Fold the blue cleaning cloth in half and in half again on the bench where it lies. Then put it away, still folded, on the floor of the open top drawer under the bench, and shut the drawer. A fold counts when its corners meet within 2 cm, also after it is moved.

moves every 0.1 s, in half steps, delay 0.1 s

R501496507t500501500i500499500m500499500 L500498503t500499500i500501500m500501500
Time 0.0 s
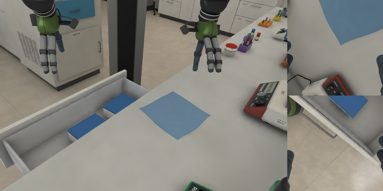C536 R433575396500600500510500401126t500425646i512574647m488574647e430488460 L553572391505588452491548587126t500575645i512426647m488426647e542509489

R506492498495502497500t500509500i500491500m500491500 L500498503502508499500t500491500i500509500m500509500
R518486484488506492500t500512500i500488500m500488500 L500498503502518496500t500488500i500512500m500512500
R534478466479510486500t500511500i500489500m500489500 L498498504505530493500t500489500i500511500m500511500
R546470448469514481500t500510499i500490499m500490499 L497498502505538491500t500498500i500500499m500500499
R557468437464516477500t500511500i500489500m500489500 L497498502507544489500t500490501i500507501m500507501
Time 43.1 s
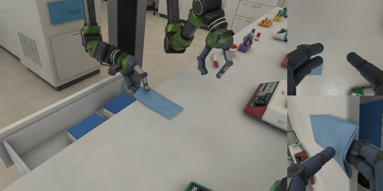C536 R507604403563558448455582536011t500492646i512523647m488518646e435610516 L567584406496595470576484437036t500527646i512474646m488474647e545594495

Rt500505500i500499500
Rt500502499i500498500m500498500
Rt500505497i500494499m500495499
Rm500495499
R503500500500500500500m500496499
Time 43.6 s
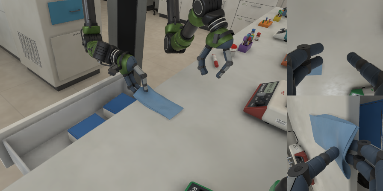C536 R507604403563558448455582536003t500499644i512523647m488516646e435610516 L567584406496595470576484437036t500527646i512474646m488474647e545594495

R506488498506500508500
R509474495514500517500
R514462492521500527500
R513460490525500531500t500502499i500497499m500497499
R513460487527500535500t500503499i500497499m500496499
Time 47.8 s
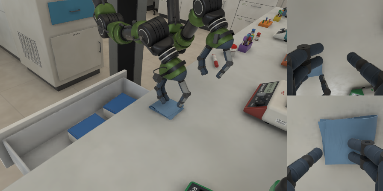C536 R531601382513598489424517562039t500471645i512527646m488527646e467569472 L567584406495595470576484437036t500527646i512474646m488474647e545594495

R509480493493500491500
R509478493491500489500
R509470493491500489500
R509464493490500487500
R506454495491500489500
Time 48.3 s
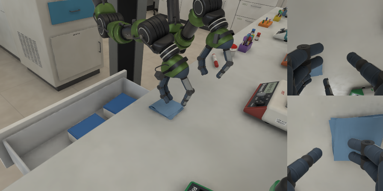C536 R533597380519597485425524561040t500471645i512528647m488528646e467569472 L567584406495595470576484437036t500527646i512474646m488474647e545594495

R503452498491500489500
R501462502
hold
R497490502
R497494502499500498500
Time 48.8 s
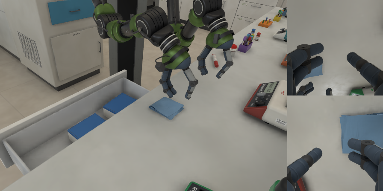C536 R535590379525595480426532560040t500471645i512528647m488528646e466570472 L567584406495595470576484437036t500527646i512474646m488474647e545594495

hold
R497498502
hold
hold
R498518501501500502500
R500540503504500505500
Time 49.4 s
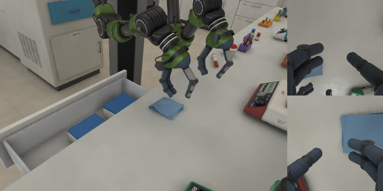C536 R534589379525595479427533560040t500471645i512528647m488528646e466570472 L567584406495595470576484437036t500527646i512474646m488474647e545594495

R500558503505500506500
R500560503505500506500
R498552504
R498540504
R498532504501500502500
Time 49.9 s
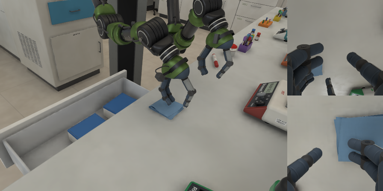C536 R535599379522596482426528560040t500471645i512528647m488528646e466571473 L567584406495595470576484437036t500527646i512474646m488474647e545594495

R498526504
hold
R495508504
R483502514
R469500525
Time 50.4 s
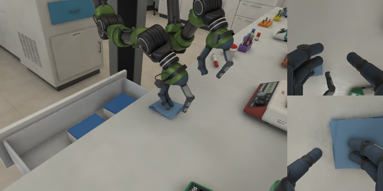C536 R535604379521596483425527561039t500471645i512527646m488528646e466572473 L567584406495595470576484437036t500527646i512474646m488474647e545594495

R458500533
R455500536i500502501
R465500527
Rm500501501
Ri500503501
